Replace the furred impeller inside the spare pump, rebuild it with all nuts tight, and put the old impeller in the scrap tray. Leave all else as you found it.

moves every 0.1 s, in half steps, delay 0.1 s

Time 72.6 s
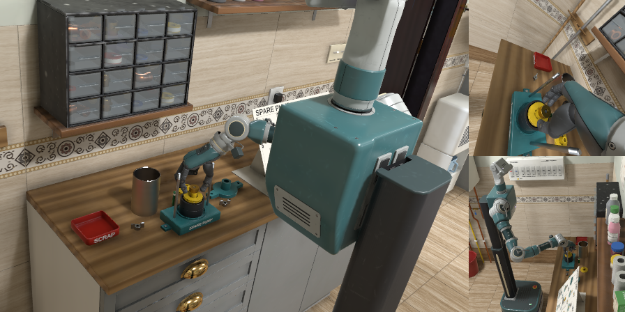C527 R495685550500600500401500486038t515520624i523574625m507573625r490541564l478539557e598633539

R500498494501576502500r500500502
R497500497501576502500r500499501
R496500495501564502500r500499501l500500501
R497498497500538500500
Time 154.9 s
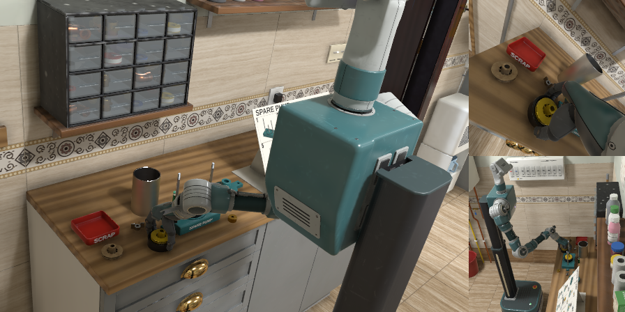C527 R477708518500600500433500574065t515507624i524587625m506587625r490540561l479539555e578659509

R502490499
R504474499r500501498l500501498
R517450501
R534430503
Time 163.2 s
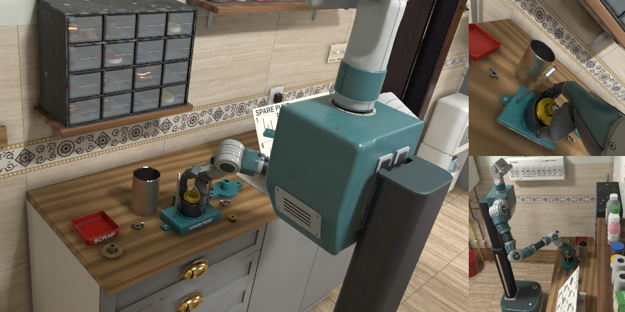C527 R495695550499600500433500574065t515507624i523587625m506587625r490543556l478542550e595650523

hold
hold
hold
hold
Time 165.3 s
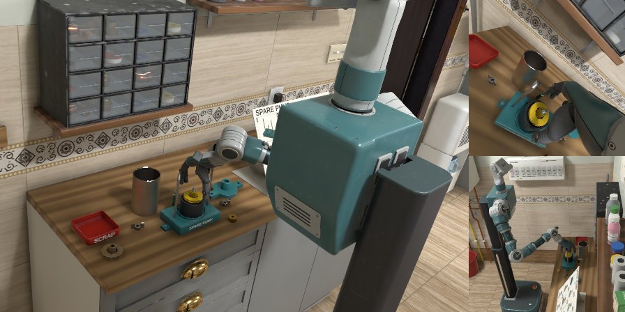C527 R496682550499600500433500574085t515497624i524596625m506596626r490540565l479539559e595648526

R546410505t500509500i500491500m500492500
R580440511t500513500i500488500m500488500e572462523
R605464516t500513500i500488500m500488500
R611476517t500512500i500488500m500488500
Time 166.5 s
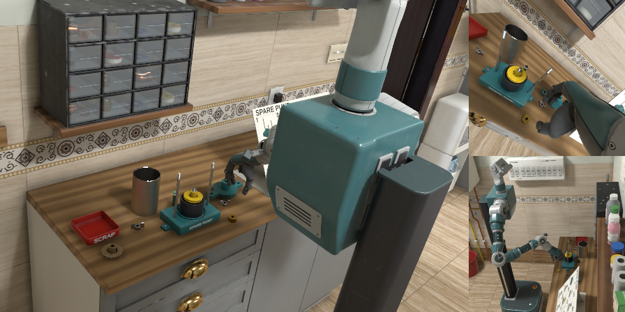C527 R527685556500600499433500574041t515519624i524574625m506575625r490540566l479539559e626637523

R500584497t500499500i500501500m501500500
R499558498t500499500m500501500
R499530498
hold
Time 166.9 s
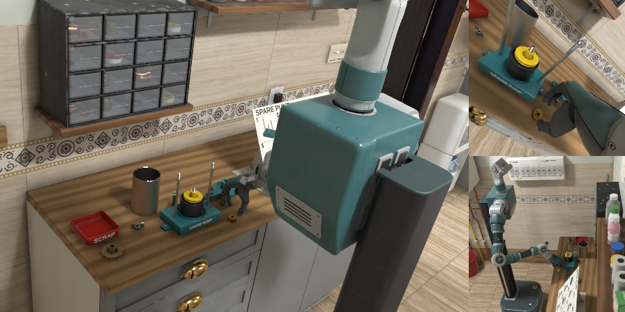C527 R527703556500600500433500574038t515521624i524574625m507574625r490540566l479539559e624643517

hold
hold
R502508499
R503518497502500499500
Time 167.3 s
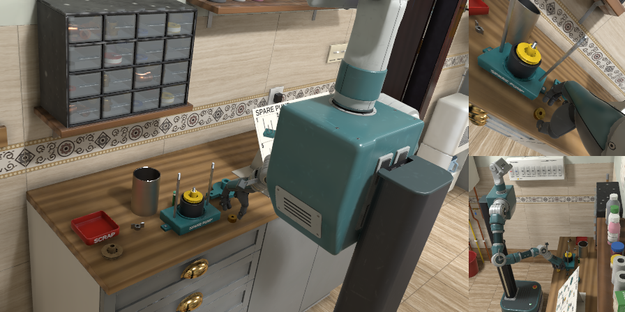C527 R527704556499600500433500574040t515520624i524574625m506575625r490540566l479539559e624644517

R503526497
R500524497
R500516497
hold
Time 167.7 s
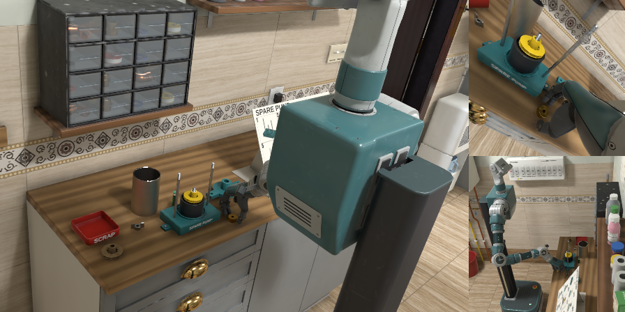C527 R528709556500600500433500574040t515520624i524574625m506575625r490540566l479539559e623645515

hold
Rt500502500i500497500m500498500
Rt500505500i500495500m500496500
Ri500495500m500496500
Rt500504500i500495500m500496500
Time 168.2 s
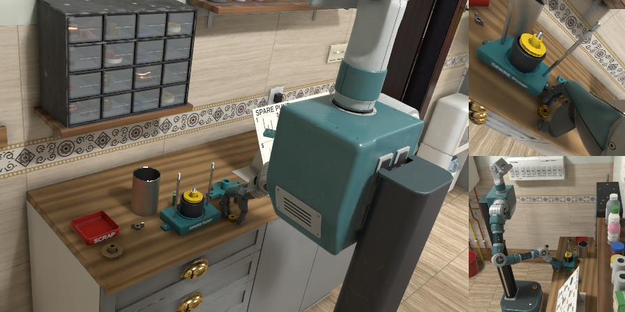C527 R528710556500600500433500574033t515523624i524571625m506572625r490540566l479539559e623645515

Rt500504500i500495500m500496500
Ri500495500m500496500
Rt500504500i500495500m500496500
Rt500504500i500495500m500496500
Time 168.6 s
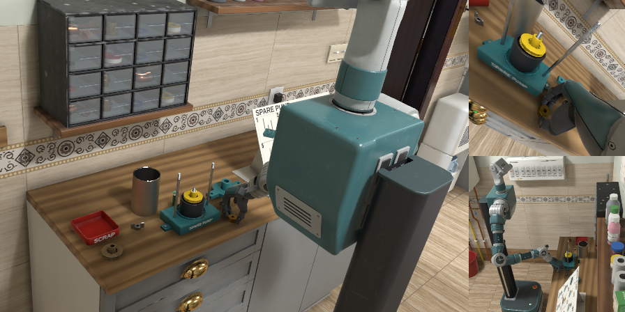C527 R528710556500600500433500574024t515527624i524565626m506567625r490540566l479539559e623645515

Rt500499500i500499500m500496500
Rm500496500
Ri500500499m500496500
Rm500495500
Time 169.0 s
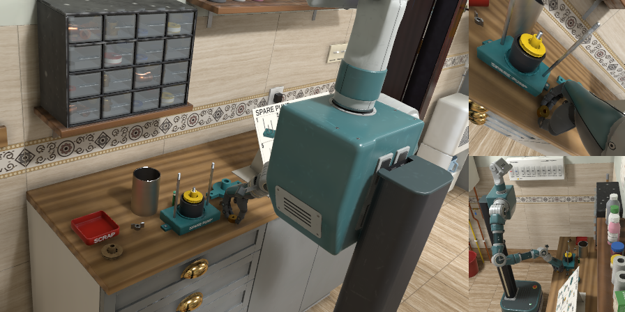C527 R528709556500600500433500574022t515526624i524564626m506563625r490540566l479539559e623645515

Rt500505499i500497499m500499499
Rt501510498i499495499m500498498r500500498l500501498
Rr500500497l501500497
Rt501510498i499495499m500497499r500500497l501501497
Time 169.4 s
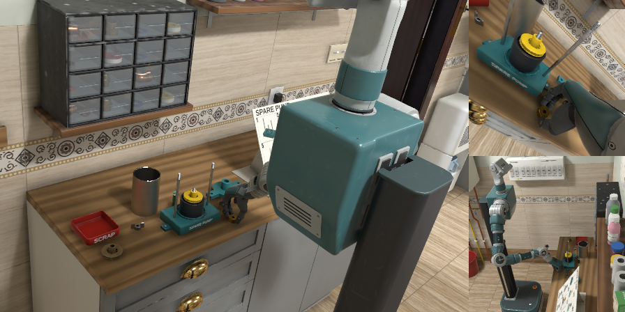C527 R528710556500600500433500574020t515528624i524563625m506562625r490540565l479539558e623645515

Rt501511498i499494499m500496499r500500497l501501498
Rt501512497r500500497l500500498
Rr500500497l500500498
Rr500500497l500500498
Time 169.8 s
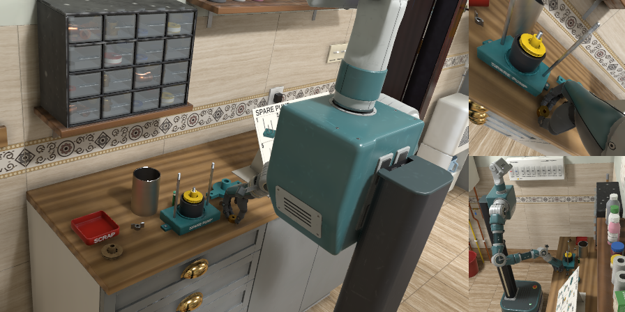C527 R528709556500600500433500574019t515528624i524563626m506562625r490540561l479540555e623645515

Rt501511497i499493498r500501497l500501498
hold
R499500498
Rr499501498l500501498
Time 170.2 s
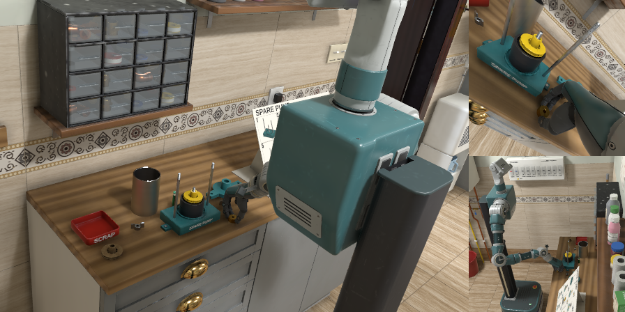C527 R528709556500600500433500574019t515528624i524563626m506562625r490541558l479541553e623645515

hold
R499500498
Rr500502499
hold
R499492496
R498476494500498500500e507486515
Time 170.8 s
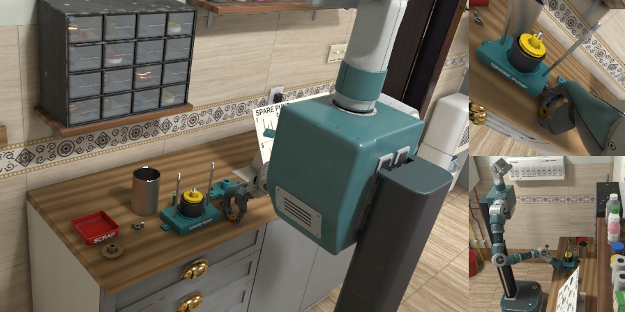C527 R528710556500600500433500574019t515528624i524562625m506561625r490543556l478542551e623645515

R497460490502490499500
R496454483502476499500
R494452474500466500500
R491450471500462500500
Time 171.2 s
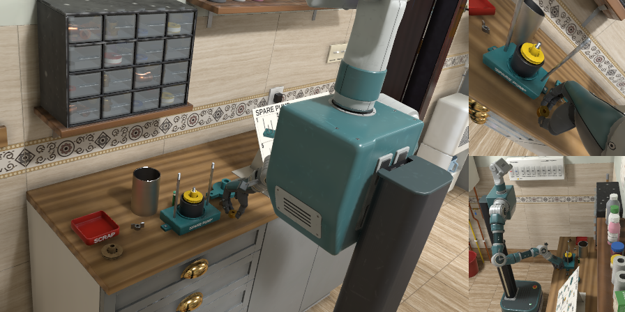C527 R527703554500600501428500569019t515528624i524562626m506561625r490543556l478542551e625642519

R488448471500460500500t502513497i499493498m500495498
R488450471499460498500t502515496i499492497m500494497
R490450472499460498500t502516495i499491497
R490450472500460500500
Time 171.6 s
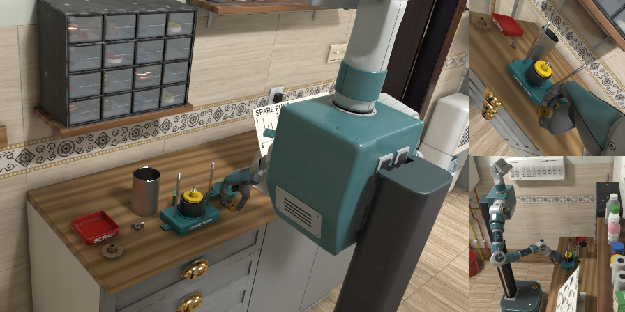C527 R525693549500600501412500547018t515529624i524562625m506561625r490543556l478542551e628633526

R488452473498460501500i498491497
R485454476498460501500t502514496i498492497m499495498
R479460481499460498500t502516496i498491497m499494498
R474464485499460498500t502513496i499492497m500495498
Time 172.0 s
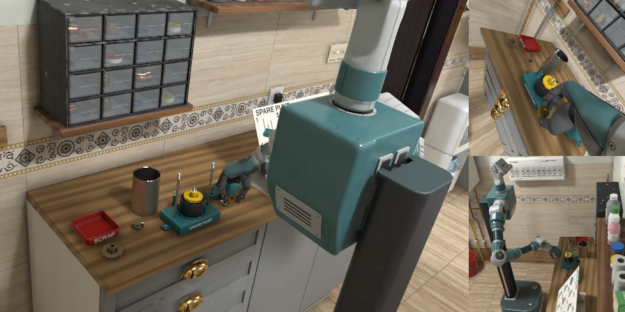C527 R523684545500600501402500521018t515529624i524562625m506561625r490543556l478542551e628626532

R455468496499470498500t502511497i499493498m500496499
R424470509500484500500t502513496i499492497m500495498
R400476521t502515496i498491498
R394486529t502513497i498492498
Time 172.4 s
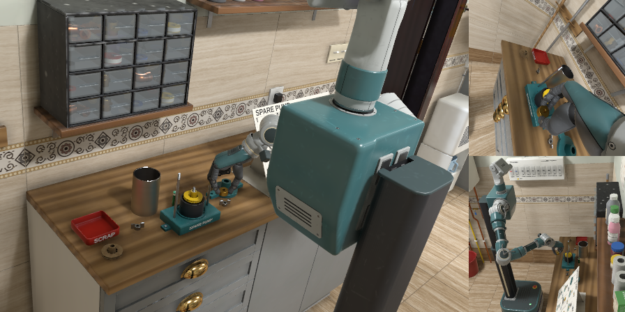C527 R514678544500600500400500500018t515529624i524562625m506561625r490543556l478542551e619627537

R414504528t502515496i498491497
R444520518t502516496m500494498
R477524506i499490497
hold
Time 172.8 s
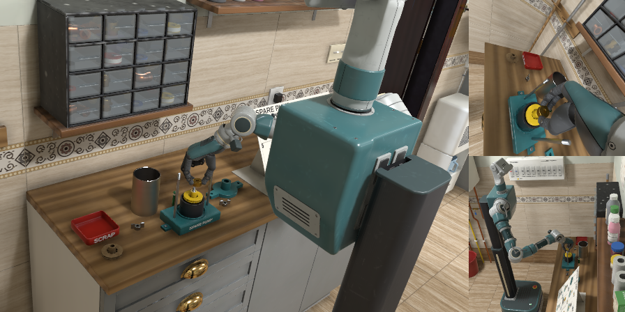C527 R496678550501600500400501500018t515529624i524563625m506561625r490543556l478542551e601633539

Rt501510497i499493498m500497498
hold
R499500498
hold
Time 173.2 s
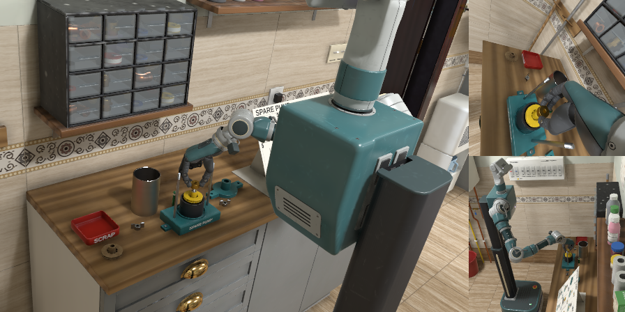C527 R495680550500600500400500500019t515528624i524562625m506561625r490543556l478542551e600633539

R498500501
R500500503
R500502503
R500506500
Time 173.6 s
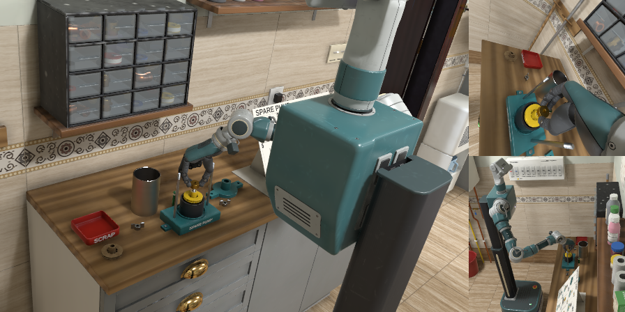C527 R495680551500600500400500500019t515528624i524562625m506561624r490543556l478542551e600633539

R500508497
R499510496
R500510497
R500512497
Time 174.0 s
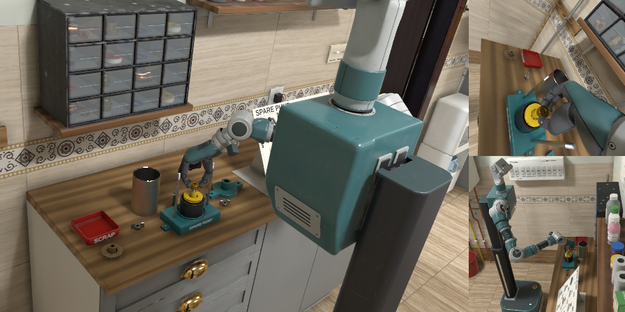C527 R495681551500600500400500500019t515528624i524562625m506561624r490543556l478542551e600634538

R500510497
R500498497t502513497i498492498
Rt502514496
Ri498492497
